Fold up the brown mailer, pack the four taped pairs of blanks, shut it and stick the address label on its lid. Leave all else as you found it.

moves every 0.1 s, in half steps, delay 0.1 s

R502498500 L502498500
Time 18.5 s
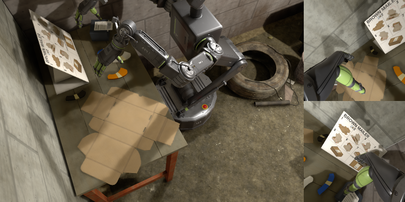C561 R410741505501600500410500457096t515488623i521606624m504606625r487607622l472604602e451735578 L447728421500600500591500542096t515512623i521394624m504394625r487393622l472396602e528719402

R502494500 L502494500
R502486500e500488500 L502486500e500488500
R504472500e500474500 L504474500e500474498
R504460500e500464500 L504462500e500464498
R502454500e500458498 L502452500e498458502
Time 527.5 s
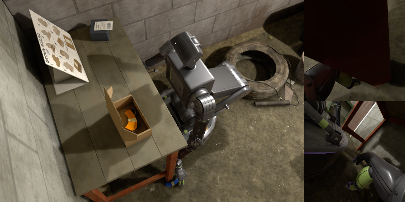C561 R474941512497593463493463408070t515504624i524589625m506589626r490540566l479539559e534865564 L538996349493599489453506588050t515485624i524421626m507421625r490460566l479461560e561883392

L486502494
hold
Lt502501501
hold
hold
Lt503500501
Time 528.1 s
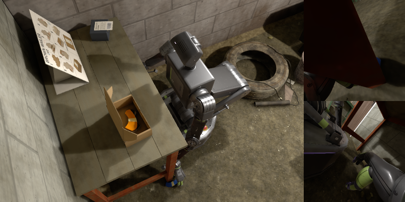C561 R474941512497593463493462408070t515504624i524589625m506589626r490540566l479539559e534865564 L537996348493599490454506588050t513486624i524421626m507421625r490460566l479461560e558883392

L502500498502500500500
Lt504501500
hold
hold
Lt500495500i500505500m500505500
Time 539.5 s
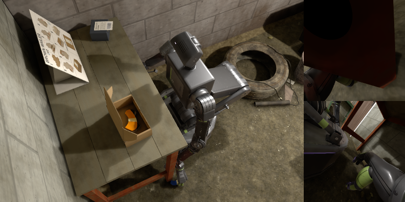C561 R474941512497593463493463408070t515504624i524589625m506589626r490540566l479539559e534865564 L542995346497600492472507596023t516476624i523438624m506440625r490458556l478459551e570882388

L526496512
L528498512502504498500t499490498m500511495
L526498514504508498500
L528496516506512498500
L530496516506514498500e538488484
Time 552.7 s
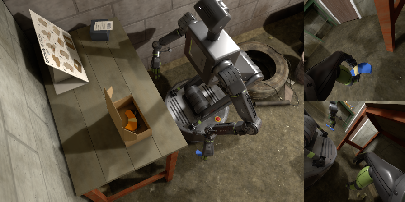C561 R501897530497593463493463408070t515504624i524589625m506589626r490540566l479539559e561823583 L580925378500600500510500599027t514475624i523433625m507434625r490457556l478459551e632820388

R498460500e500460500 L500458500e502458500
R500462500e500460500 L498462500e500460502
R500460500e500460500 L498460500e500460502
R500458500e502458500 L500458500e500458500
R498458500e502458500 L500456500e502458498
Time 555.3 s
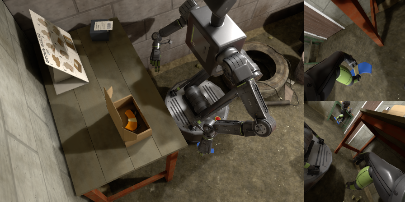C561 R501877530497593463493463408070t515504624i524589625m506589626r490540566l479539559e561801583 L572871371534593511552472581027t515475625i523433625m507435625r490457556l478459551e626771364

L492430496516528486500
L492426502520526490500
L492424510526524496500
L490422516530524500500
L486418524530524500500
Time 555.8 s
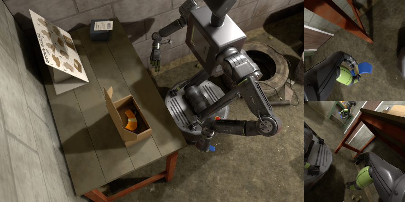C561 R501877530497593463493463408070t515504624i524589625m506589626r490540566l479539559e561801583 L571851372546587517567454558027t515475625i524433625m506435625r490457556l478459551e625751359

L482416532530522500500
L480414538530522500500
L478414542532522500500
L478414546532522500500
L476414550530524500500
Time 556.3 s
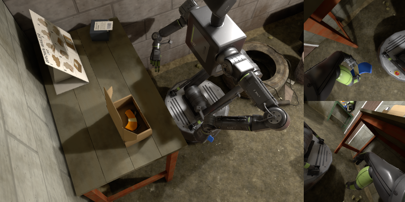C561 R501877530497593463493463408070t515504624i524589625m506589626r490540566l479539559e561801583 L566828383550581530577442527027t515475625i524433625m506435625r490457556l478459551e625736359

L474416552530524500500
L474420552532522500500
L474422552532522500500
L474426552530524500500
L474430550530524498500
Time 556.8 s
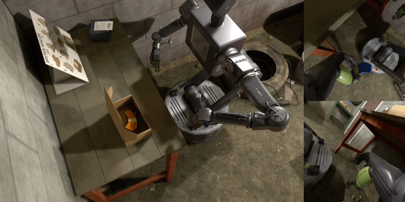C561 R501877530497593463493463408070t515504624i524589625m506589626r490540566l479539559e561801583 L560805397557572539580440492027t515475625i524433625m506435625r490457556l478459551e623745358

L480448538524518498500
L490476516
hold
R500500500
L498500500502500500500
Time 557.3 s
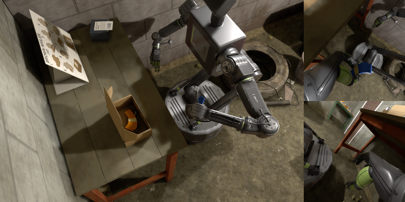C561 R501877530497593463493463408070t515504624i524589625m506589626r490540566l479539559e561801583 L558796404562567541578442476027t515475625i524433625m506435625r490457556l478459551e619756357

Lt500489498
hold
L494488510506504498500e488514498
L486466526518514500500e466542498
L480452532528522500500e450558498
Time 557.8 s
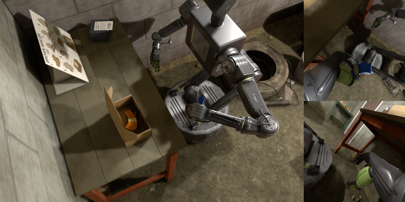C561 R501877530497593463493463408070t515504624i524589625m506589626r490540566l479539559e561801582 L557794405563565542577443472027t515475625i524433625m506435625r490457556l478459551e616760357

L482454530530524500500e444558502
L484460524520516504500e458536502
L484466516504502508500
L480468508490490512500
L468470500482482516500
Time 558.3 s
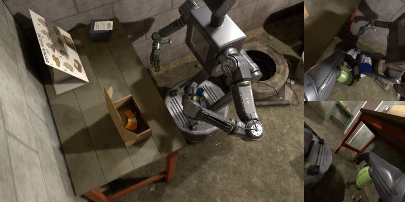C561 R501877530497593463493463408070t515504624i524589625m506589626r490540566l479539559e561801583 L553783412566562544575452455027t515475625i524433625m506435625r490457556l478459551e606767357

L456470492478480518500
L444472484476478518500
L434472477474478516500
L426474473474478516500
L416476469476478518500
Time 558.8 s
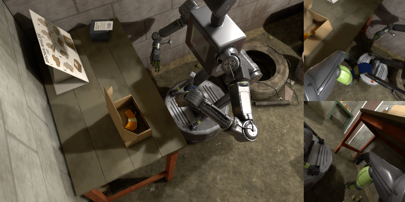C561 R501877530497593463493463408070t515504624i524589625m506589626r490540566l479539559e561801583 L538776408546580539589459481027t515475625i524433625m506435625r490457556l478459551e594765355

L410478465476478518500
L408480463474478518500e438476499
L404482463474478518500e444472500
L400482461474478520500
L400486463474478520500
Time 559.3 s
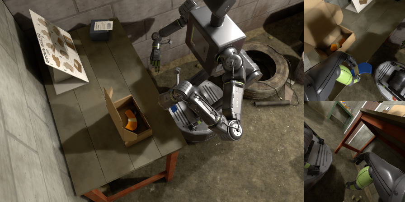C561 R501877530497593463493463408070t515504624i524589625m506589626r490540566l479539559e561801583 L512771398524594526596473509027t515475625i524433625m506435625r490457556l478459551e577761356

L400490465476478518500
L402492465476478518500
L406494469474480518500
L410498473476480518500
L412512477482486514500
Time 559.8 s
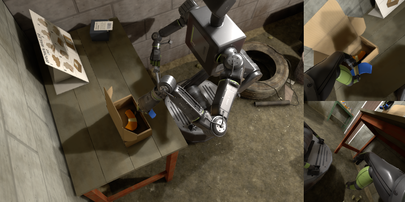C561 R501877530497593463493463408070t515504624i524589625m506589626r490540566l479539559e561801583 L485768388505600506594493532027t515475625i524433625m506435625r490457556l478459551e560758361

L412536479
L432540485496498502500
L468524492
hold
hold
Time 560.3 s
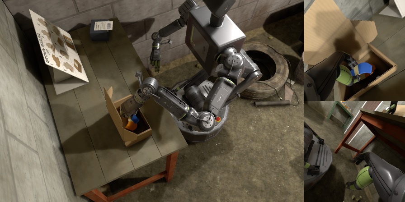C561 R501877530497593463493463408070t515504624i524589625m506589626r490540566l479539559e561801583 L468774384501600500593500537027t515475625i524433625m506435625r490457556l478459551e553760365

L502500500
hold
L500504500500502500500
L500520496500506500500
L498538494502510500500
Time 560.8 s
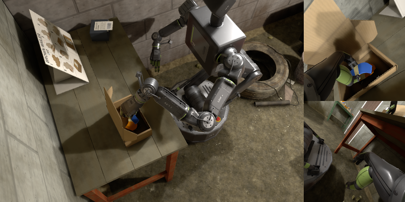C561 R501877530497593463493463408070t515504624i524589625m506589626r490540566l479539559e561801583 L468775384500600500593500536027t515475625i524433625m506435625r490457556l478459551e554761365

L494552492
L492554494
L494540496
L498522498t501491498i499504499m500504498
L500508500t500497500i500501500m500501500
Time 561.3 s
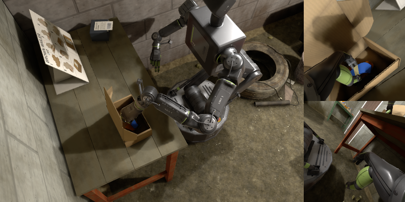C561 R501877530497593463493463408070t515504624i524589625m506589626r490540566l479539559e561801583 L467787383500600501595500533027t515476625i524433625m506435625r490457556l478459551e556767365

L500502500t500501500i500499500m500499500e502494496
Lt500503500i500497500m500497500
Lt500505500i500495500m500495500
Lt500507500i500492500m500490500r500502504l500501502
Lt500504500i500495500m500493500r500501504l500502505
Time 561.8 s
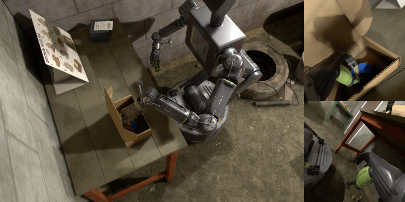C561 R501877530497593463493463408070t515504624i524589625m506589626r490540566l479539559e561801583 L467788383500600500595500533035t514480625i524428625m506430626r490457556l478459551e557766365

Lr500502507l500501504
Lt501499500
Lr500500504l500500502
Lr500500502
Lr500500502
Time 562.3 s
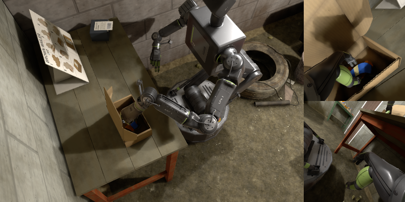C561 R501877530497593463493463408070t515504624i524589625m506589626r490540566l479539559e561801583 L467788383500600500594500533042t515482625i524425625m506425625r490459564l478460557e557766365

Lr500500502l500500502
Lr500500502
hold
Ll501501501
hold
L502498500
hold
hold
L500498498
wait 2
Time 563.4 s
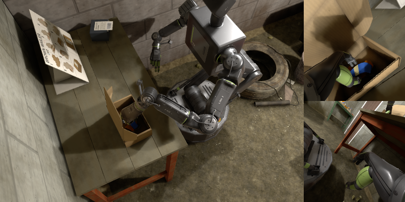C561 R501877530497593463493463408070t515504624i524589625m506589626r490540566l479539559e561801583 L467788383500600500594500533042t515482625i524425625m506425625r490460566l479461559e557766365

R500456496502492500500 L508454504
R502412490506484500500 L514412506500502502500
R502396486506480502500 L518418510500510508500
R500400484506480500500 L522450510504518514500
R498402484506480500500 L526472510508524520500
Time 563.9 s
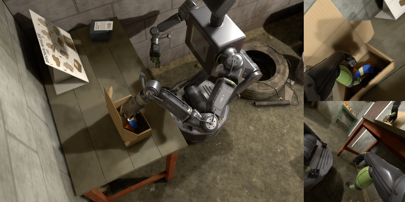C561 R501857528501594467506467406070t515504624i524589625m506589626r490540566l479539559e559792592 L470773385494600501596505526042t515482625i524425625m506425625r490460566l479461559e558761362

R496404482506482500500 L526482510508526522500
R494406480506482500500e458460530 L528488512508528524500
R494410478504480500500e450462528 L528490514508528524500t500505500i500495500m500495500
R494412478504480500500 L526496512508528524500t500514500i500486500m500486500
R490414478504482500500 L524500510508528524500
